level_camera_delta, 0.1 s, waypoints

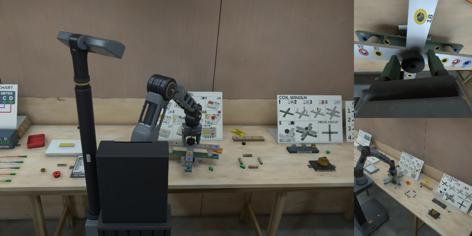R 106 849 1408, 0 100 0, 98 0 22, 64. Base. Camera 978, 2 45 89, 100 -4 0

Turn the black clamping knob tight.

R500485500500500500530 B500500500
